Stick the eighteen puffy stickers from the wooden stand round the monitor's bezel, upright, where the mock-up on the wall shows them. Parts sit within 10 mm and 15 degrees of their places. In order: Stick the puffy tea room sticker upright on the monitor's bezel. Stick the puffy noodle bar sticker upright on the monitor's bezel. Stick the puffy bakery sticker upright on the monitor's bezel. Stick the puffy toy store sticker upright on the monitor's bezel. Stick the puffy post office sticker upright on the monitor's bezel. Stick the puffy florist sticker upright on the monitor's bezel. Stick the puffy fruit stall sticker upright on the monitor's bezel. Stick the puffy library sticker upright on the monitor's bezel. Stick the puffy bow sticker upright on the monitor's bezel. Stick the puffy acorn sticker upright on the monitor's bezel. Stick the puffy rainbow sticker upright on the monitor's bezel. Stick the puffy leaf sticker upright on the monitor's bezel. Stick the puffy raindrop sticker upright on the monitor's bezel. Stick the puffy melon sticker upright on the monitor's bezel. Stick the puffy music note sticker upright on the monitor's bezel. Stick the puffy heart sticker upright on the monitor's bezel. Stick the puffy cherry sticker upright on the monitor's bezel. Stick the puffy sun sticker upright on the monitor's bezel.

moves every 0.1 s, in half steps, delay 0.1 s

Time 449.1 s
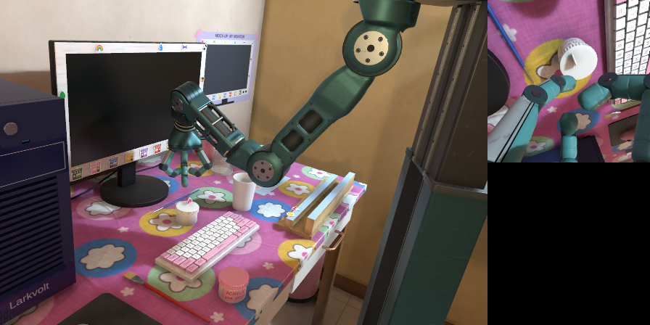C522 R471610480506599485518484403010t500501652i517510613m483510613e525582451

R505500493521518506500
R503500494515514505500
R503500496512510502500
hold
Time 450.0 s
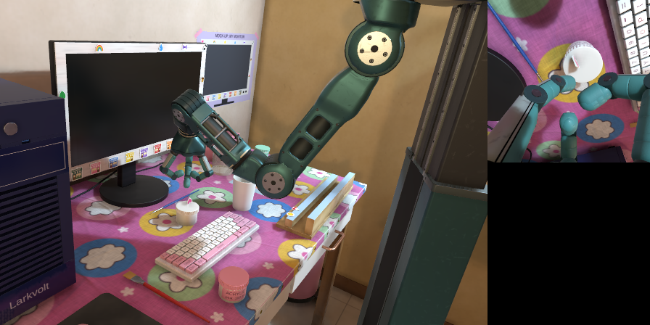C522 R472610479500600500505500400013t500497654i518510616m482510616e528584447

Rt500436502i544525534m456525534
Rt500447495i545526517m455526517
Rt500471494
Rt500483494m486508498
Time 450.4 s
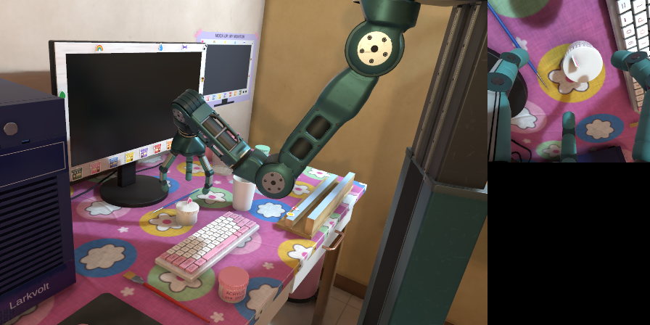C522 R472610479501600500505500400132t500427657i565538654m435538654e528584447

Ri505503499
hold
Rt500505499i495497500m505497500
Rt500512500i489494500m510494500
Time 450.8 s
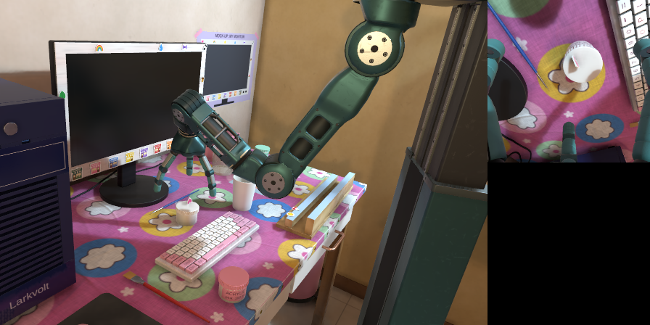C522 R472610479501600500505500400148t500416653i573542652m427542652e528584447

Rt500513500i490494500m510494500
Rt500509500i491495500m510494500
Rt500505500i490494500m510494500
Rt500504500i490494500m510494500
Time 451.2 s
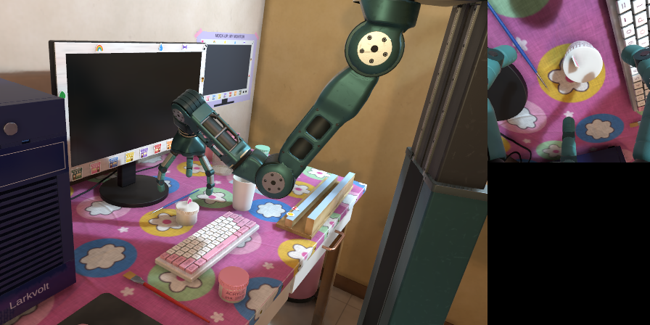C522 R472610479501600500505500400121t500431653i560535653m440534653e528584447

Rt500505500i490495500m510494500
Rt500507500i490494500m510494500
Rt500508500i490494500m510494500
Rt500508500i490494500m510494500
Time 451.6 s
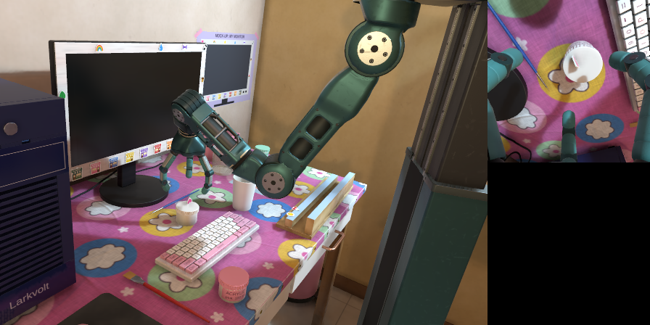C522 R472610479501600500505500400097t500438653i547527653m453527653e528584447

Rt500508499i490494495m510494495
Rt500509499i490494490m510494490
Rt500509500i490494486m510494486
Rt500511497i490494489m510494489
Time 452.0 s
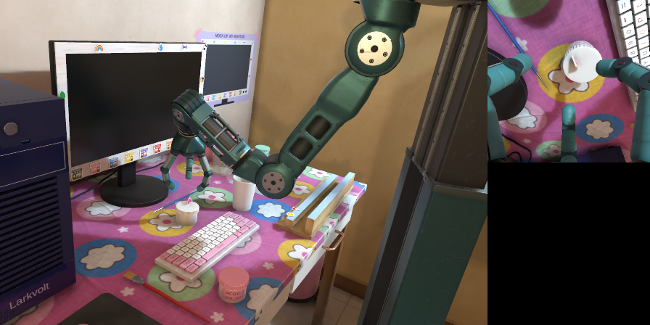C522 R472610479501600500505500400069t500449652i534519646m467519645e528584447

Rt500512492i491495493m509495493
Rt500511488i497498497m503498497
Rt500512488i497498499m503498499
Rt500510492
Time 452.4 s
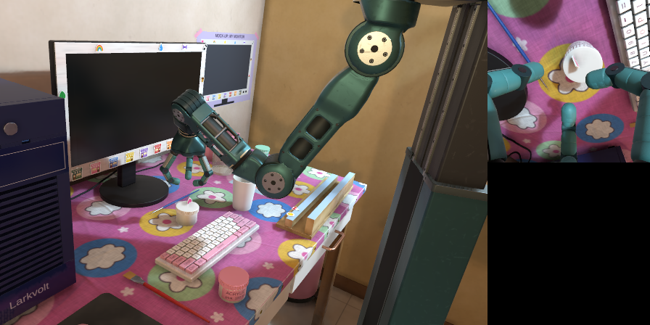C522 R472610479501600500505500400045t500464642i525514636m475514636e528584447

Rt500507498i499499500m501500500
Rt500496504i497498499m503498499
Rt500494503i499500500m501500500
Rt500500497
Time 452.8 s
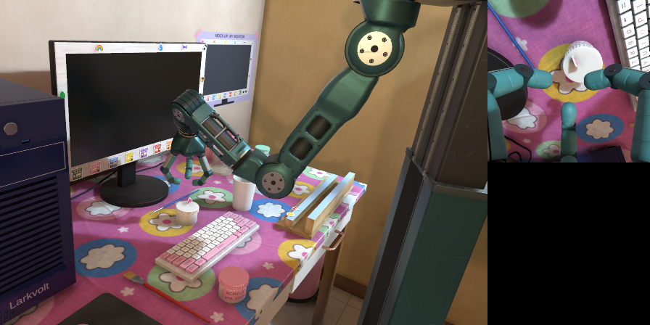C522 R472610479501600500505500400039t500469640i522513636m478513636e528584447

Rt500504496
Rt500505497
Rt500504499
hold
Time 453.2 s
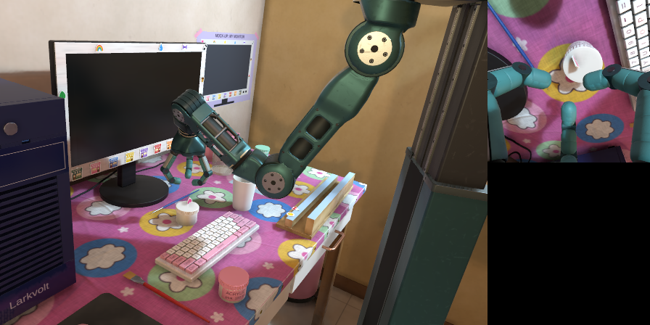C522 R472610479501600500505500400037t500472637i522513636m478513636e528584447

hold
hold
R500518500
R500536500
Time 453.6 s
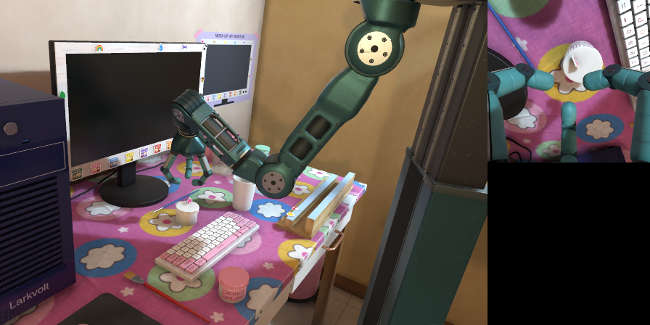C522 R472611479501600500505500400036t500474636i522513636m478513636e529584446

R498538500500500502500
R498530500
R500518500
hold
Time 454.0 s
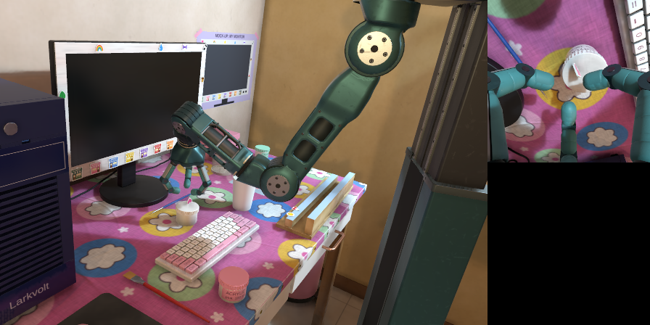C522 R471618479500600500505500400036t500474636i523513636m478513636e531585446

hold
R502508500
R504518501
R502522500
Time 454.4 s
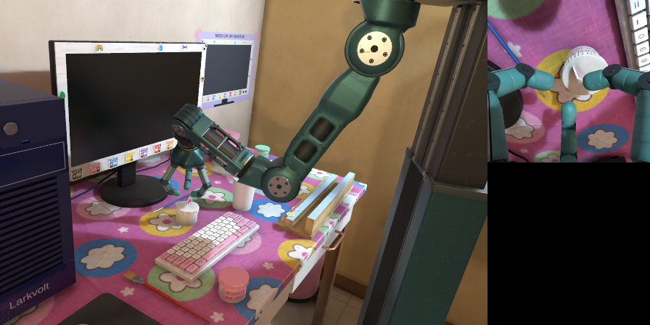C522 R472620479500600500505500400036t500474636i523513636m478513636e532586446

R500520500502500500500
R500516500
R498512502
R495506503
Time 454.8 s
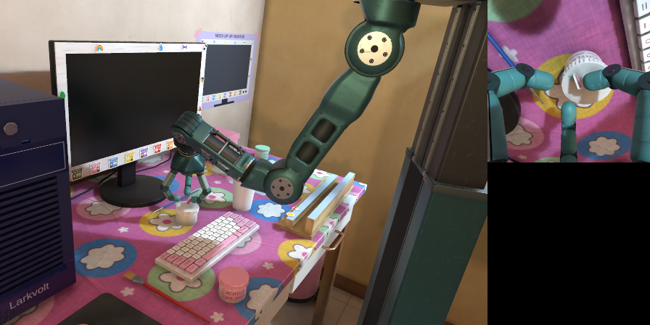C522 R472624480500600501505501400036t500474636i522513636m478513636e533586445

R493502503
R493500503
R495500503
R495500503
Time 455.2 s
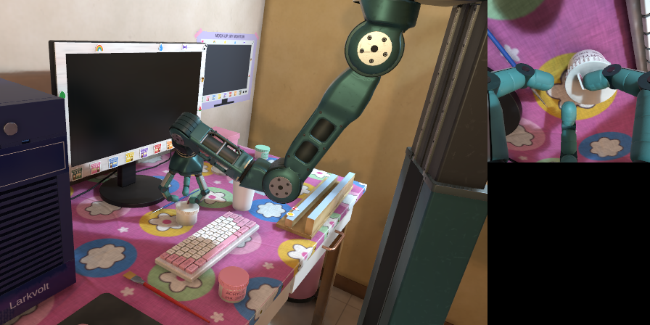C522 R470624480500600501505501400036t500474636i523513636m478513636e532586446

R495500503
hold
hold
hold
R505498497t500504500i496498500m504498500
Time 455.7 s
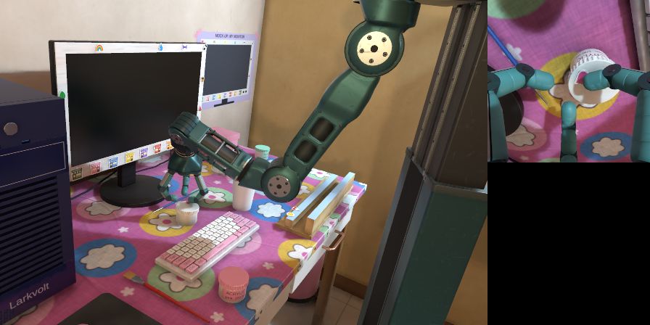C522 R470624481500600501505501400036t500474636i522513636m478513636e532585446

R509496494
R514496492500498500500t500504500i496498500m504498500
R516496493500496500500t500503500i496498500m504498500
R514496492t500503500
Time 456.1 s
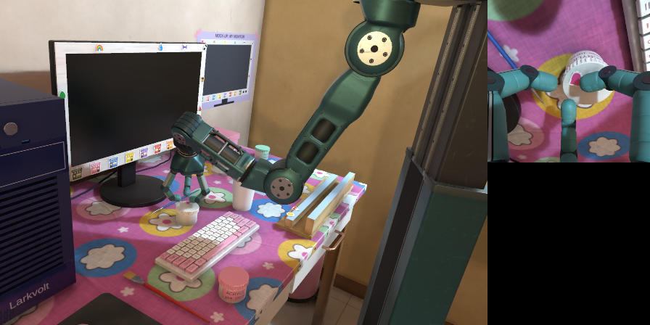C522 R472623479499600501506501400026t500478636i518511636m482510636e534586445

R511496494t500503500
Rt500501499i497498499m502499499
Rt500501500i499500500m501500500
Ri498499499m502499499
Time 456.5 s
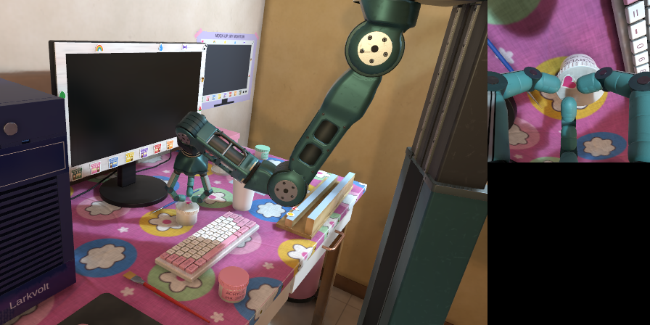C522 R474623478499600501507501400020t500481636i515509636m484509636e535587444

R500500500500498500500t500501500i498499499m502499499
Ri501500501m500500501
Rt500501500
hold
R500508500
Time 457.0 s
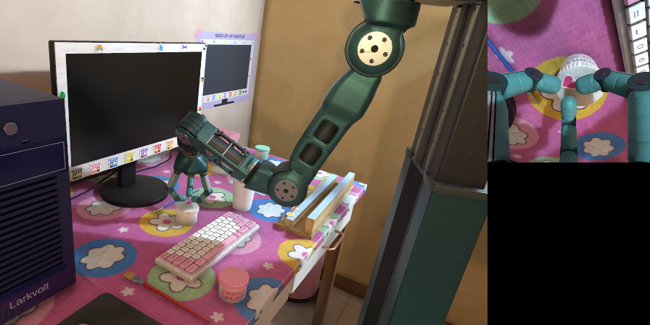C522 R474623478499600501508501400019t500482636i515509637m485509636e535587444

R500516500
R500516500
R500512500498500500500
hold
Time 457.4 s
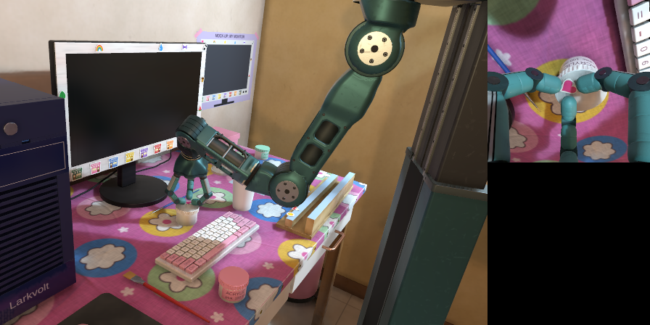C522 R474625478500600500507500400019t500482636i516509637m485509637e536587444

hold
R500498500
R500494498m499501500
R498496500
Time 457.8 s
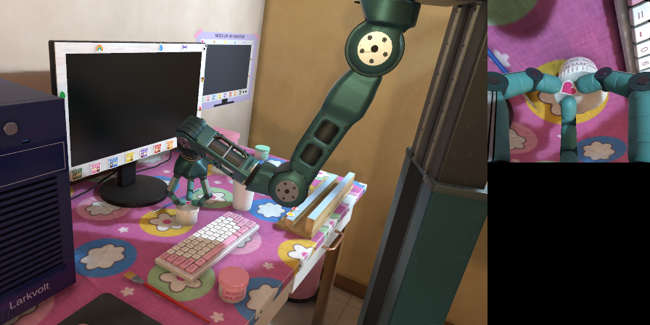C522 R474625478500600500507500400020t500482636i516509637m484509637e536587444

R500500500
R500502500
hold
hold
R500500500t500502500i497498500m502499500
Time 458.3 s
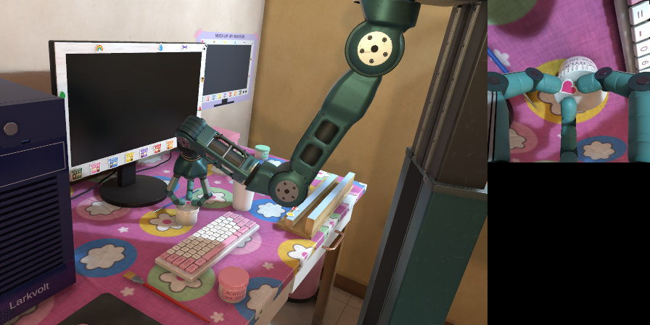C522 R474625478500600500507500400020t500482636i516509637m484509636e536587444

Rt500505500i495497500m504497500
hold
Rt500504501i495497500m504497500
Rt500499500i499500499m500500499
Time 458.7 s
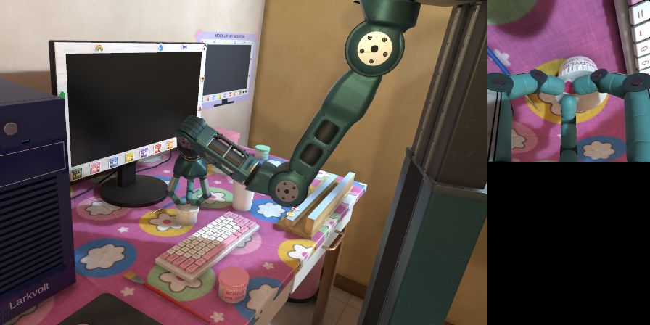C522 R474625478500600500507500400012t500486637i512507637m487508637e536587444

Rt500501498i497498497m503498497
hold
Rt500502499i497498498m503498499
hold
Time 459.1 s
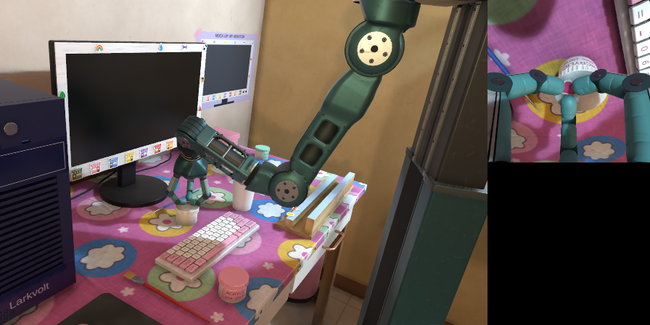C522 R474625478500600500507500400012t500486636i512507637m487508636e536587444

hold
R500498500m503498498
R500496500
R500492500
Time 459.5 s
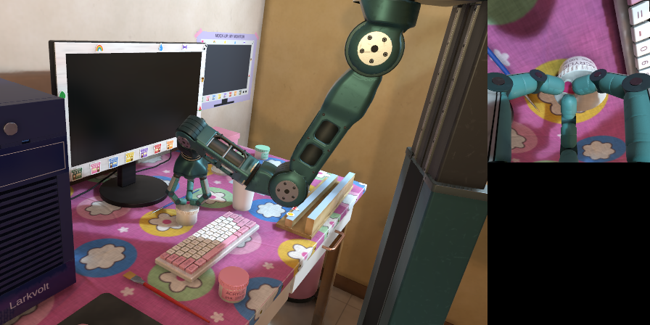C522 R474625478500600500508500400012t500486637i512507637m487508637e536587444

R500492500
hold
R500498500
hold
hold
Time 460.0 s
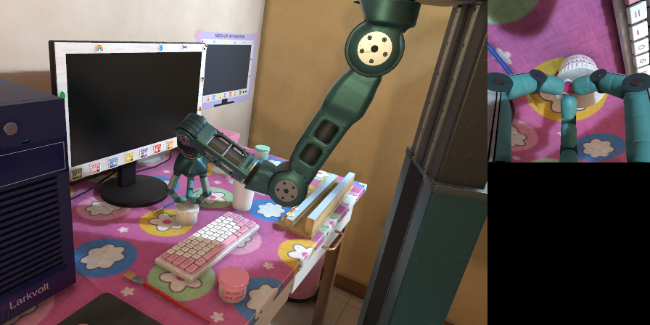C522 R474624478500600500508500400012t500486637i512507637m487508637e536587444

R500496500
R500490500500502500500
R498472500494508509500
R494452497488516518500
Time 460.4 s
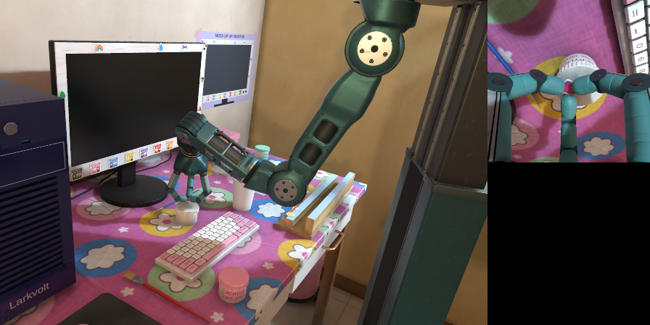C522 R473621478497600498505498400012t500486637i512507637m487508637e535587445

R487440492482524529500
R474438485475530538500
R463444481470534543500
R453450477467536545500
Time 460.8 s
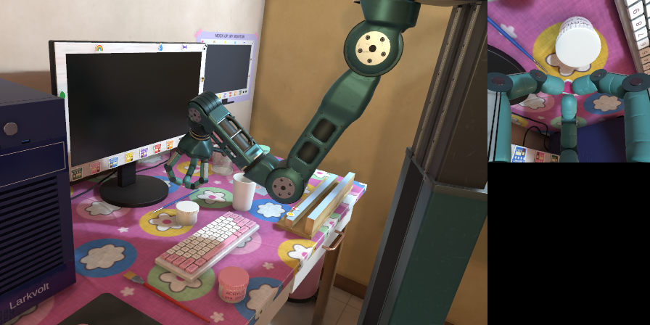C522 R467608475469594485486480403012t500486637i512507637m487508637e535586447

R450452474465536544500
R450452474464538542500
R450450472462538540500
R449448470462538538500
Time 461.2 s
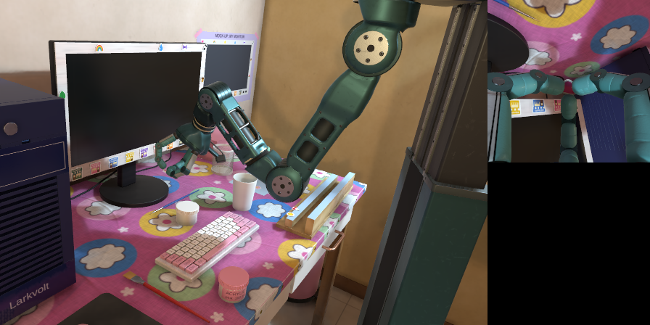C522 R455596469436573476472449419012t500486637i512507637m487508637e535586449

R451444470461538535500
R451440468457538535500
R453434469455538532500
R455432469456536530500
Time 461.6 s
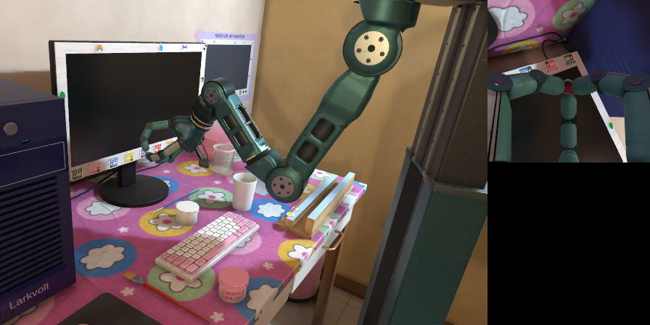C522 R444583462414546480469420448012t500486637i512507637m487508637e534586448

R455430469454536528500m504497497
R456428472452536528500
R458428472452536528500
R458426472452534528500
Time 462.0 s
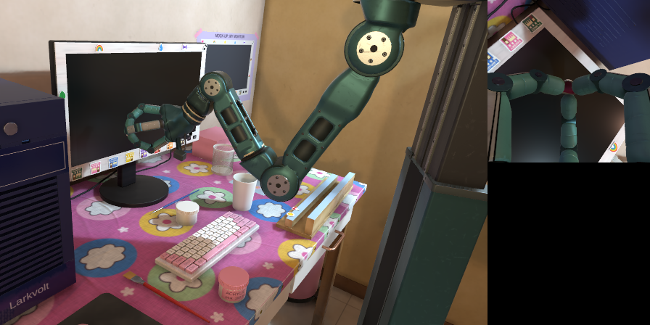C522 R434566456403522494479403487012t500486637i512507637m487508637e530585446

R458426472451532525500
R460424474449532525500
R462426477447532525500
R464424477447532525500
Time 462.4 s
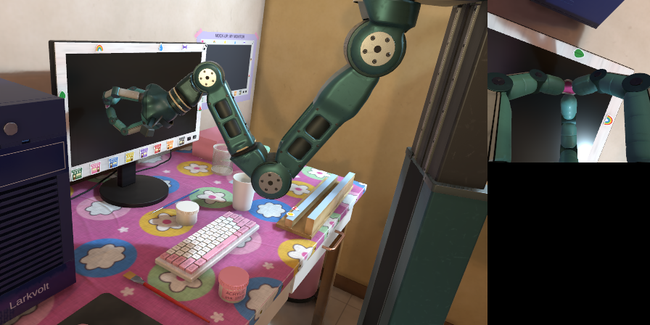C522 R425549451401504513500404527012t500486637i512507637m487508637e523582442

R463424479447530525500i498498499m504497497
R463426481447530525500
R460432486447528523500
R457440492451526521500
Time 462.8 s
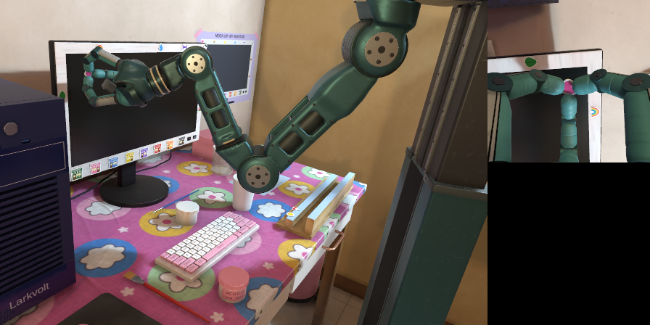C522 R417533447407496536526424560012t500486637i512507637m487507637e513576437

R453456503458524519500
R451472513465520516500
R456484518473514511500
R466492518482510509500
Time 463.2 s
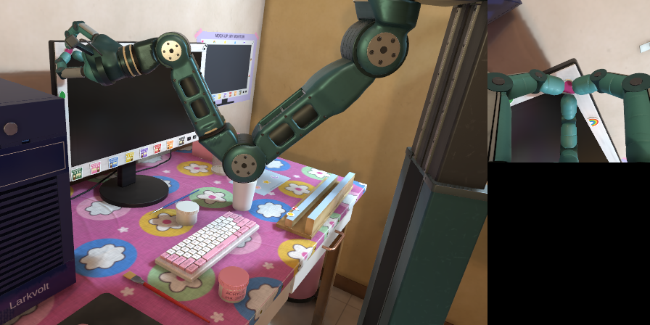C522 R407526449414498550543446572012t500486637i512507637m487507637e505569435

R481498513491506504500
hold
R500500500
hold
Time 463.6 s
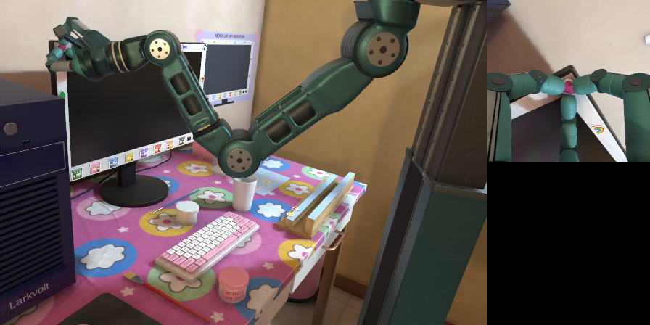C522 R404525451415498553547450573012t500486637i512507637m487507637e504568435

hold
R496500501t500503498i498497498m503497497
R493500503
hold
hold
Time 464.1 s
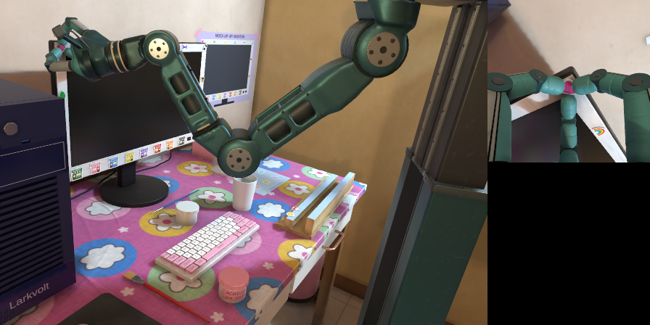C522 R403526452415498553546450573012t500486637i512507637m487507636e504568435

hold
Rt500504498i496496497m505496497
Ri495496496m505496496
Rt500504497i495496496m505496496
R500500502i495495496m505496496
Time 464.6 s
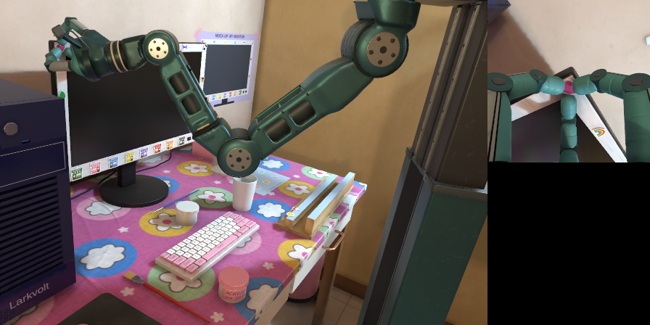C522 R403526451415498553546450573012t500486637i512507637m487507636e504568435

R495500503i495495496m506496496
R493498505i495495496m506495496
R493498503t500505497i495495496m506495496
Ri494495496m507495495
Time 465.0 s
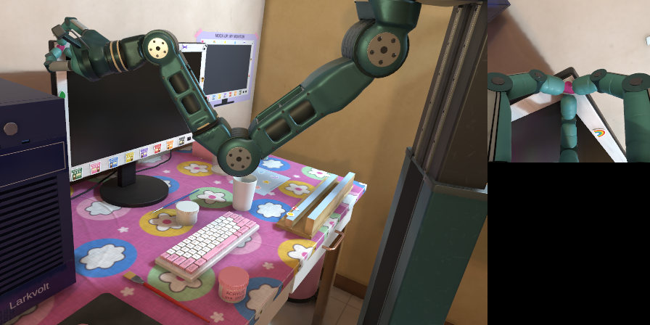C522 R403525452415498553546450573012t500486636i512507637m487507636e503567435

Rt500506497i494494496m507494495
R495502503i494494495m508494494
Ri494494495m508494494
R493502505i494494495m507494494
Ri494494495m507494494
R493502505i494494495m507494494
Ri494494495m507494494
Ri494494495m507494494
Rt500506496i494494495m507494494
Rt500504497i495495497m506496496
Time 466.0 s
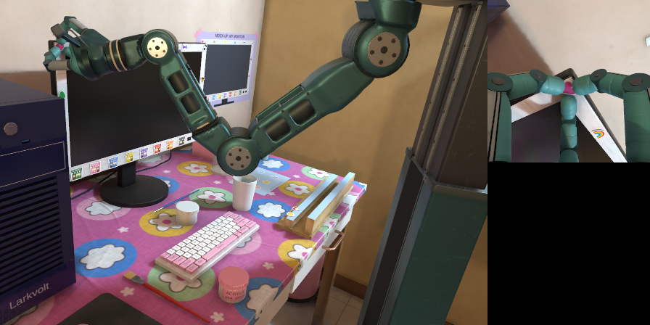C522 R403525452415498552546450573012t500486637i512507637m487507636e503567436

Rt500501499i498498499m502498499
R493500505t500499500i501500500m499500500
Ri501501500m499501500
R495500503t500499500
R498500502
R500500500t500499501
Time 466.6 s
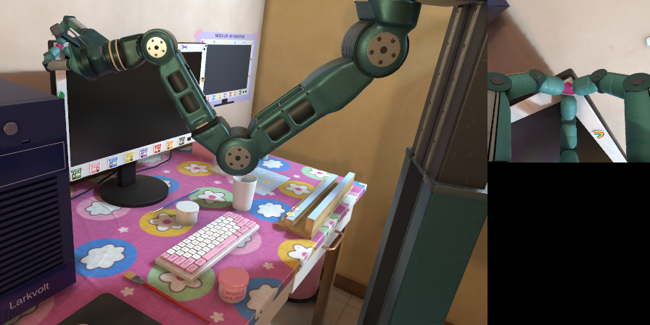C522 R402525452415498553546450573013t500485636i512507636m487508636e503567435

Rt500499501i501501501
Rt500499501m499501501
hold
hold
Rt500499500
hold
R498502502
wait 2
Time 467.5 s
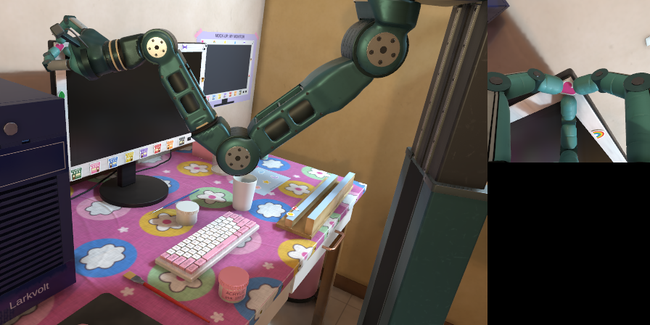C522 R403525452415498553546450573015t500484637i513507637m486508636e503567435

R502502498t500498500i503502500m497502500
R509502496498502500500m496502500
R531504487490504498500i503502500m498501500
R554510484480506496500i501501500m501500500
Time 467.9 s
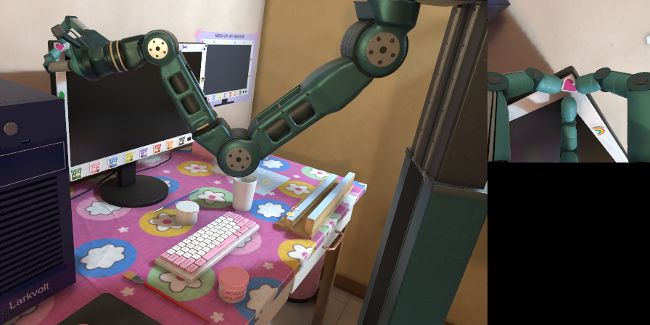C522 R405526451416500554547452574021t500482637i516509637m483510636e504568434

R574526497471510493500
R586544518465514491500
R586560540461516491500
R581570556459518488500
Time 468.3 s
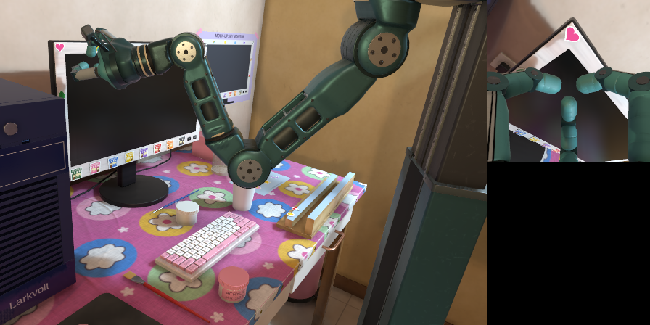C522 R423535454421519559552468579020t500482636i516509637m484509636e512575435

R578574561459520488500
R578574561461522489500
R578572561462522487500
R578572561462522487500
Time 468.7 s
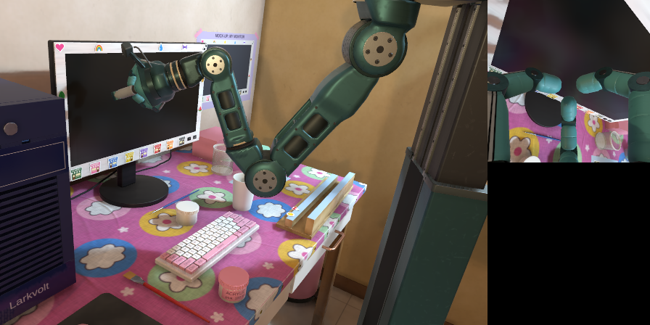C522 R441552467433543560562487578020t500482636i516509637m484509636e523582442

R578572559464524487500
R581572558464524487500
R583572556464526487500
R583570554464526487500
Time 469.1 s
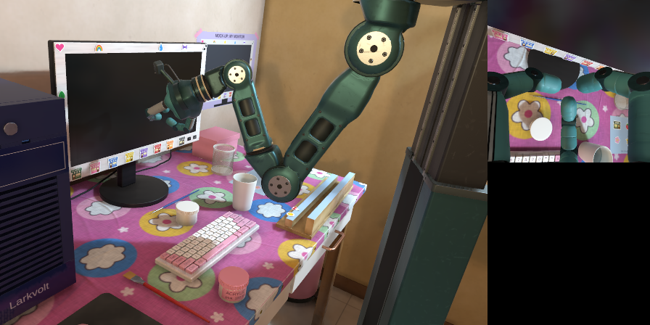C522 R459568479449565556574501567020t500482636i516509637m484509636e535587447

R586568551466526488500
R590566549466528488500
R593564546465530489500
R596562540465530489500
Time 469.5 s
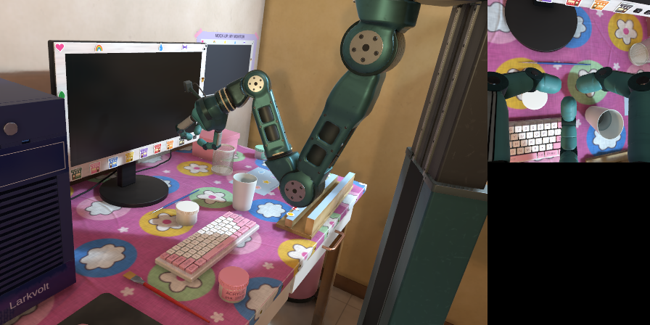C522 R479583490465582545587510549020t500482636i516509637m484509636e547590449

R601558535467530490500
R604556530469532490500
R607552524471534491500
R610550519471534493500
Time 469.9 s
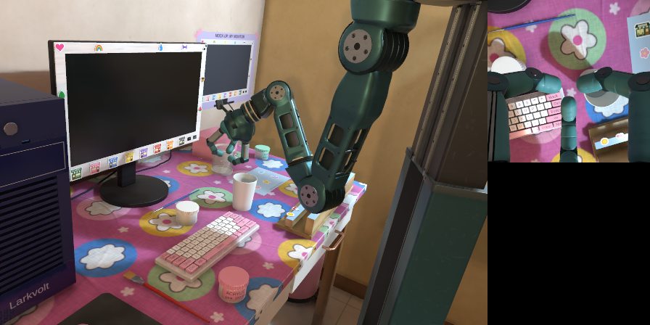C522 R502596496480593529596513524020t500482636i516509637m484509636e558592445

R614546513473536493500
R615544505475538491500
R614540499477540492500
R613540493479542492500
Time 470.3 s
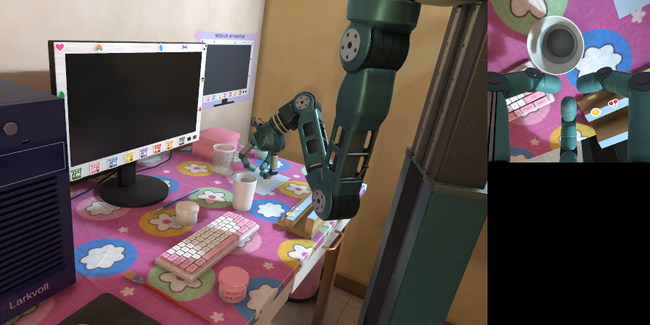C522 R528606497490598514599511494020t500482636i516509637m484509636e564592437

R605542485483544491500
R593546481486544489500
R572554483487540492500
R547558488489532494500
